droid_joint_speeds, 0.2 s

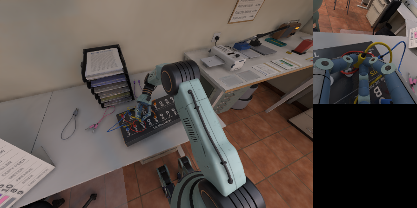R joints -3 44 79 37 100 -61, 389 174 850, -71 55 -44, 62 79 0, 6, tips 0 -23 145, 4 1 147, -6 1 147. Torso joints 150. Base. Camera 54 184 1394, 58 -21 -79, -34 -94 0

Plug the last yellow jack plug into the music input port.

[0.00, 0.00, 0.01, 0.00, 0.00, 0.00, 0.91, 0.000, -0.010, 0.005, 0.015, 0.005, 0.010, -0.015, 0.010, 0.010, 0.000, 0.000, 0.000, 0.00]
